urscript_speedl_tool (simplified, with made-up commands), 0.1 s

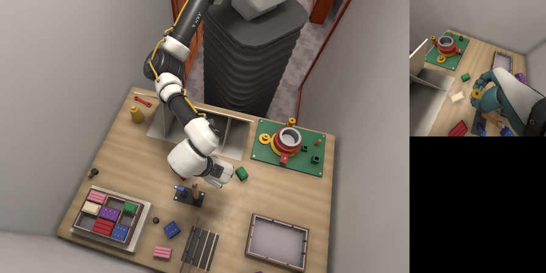R 35 739 259, -10 91 40, 90 25 -35, 20, tips 15 29 124, 23 63 125, 7 65 125, -10 43 56, -22 42 51. Base. Camera 953, 0 90 44, 100 1 0

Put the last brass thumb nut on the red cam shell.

speedl(in_tool([-0.019, 0.116, 0.115, -0.40, 0.06, 0.45]), a=5)
rq_move(242)
set_thumb([0.000, 0.000, 0.000])
set_index([0.000, 0.000, 0.000])
set_middle([0.000, 0.000, 0.000])
set_ring([0.000, 0.000, 0.000])
set_little([0.000, 0.000, 0.000])
set_base([0.000, 0.000, 0.00])
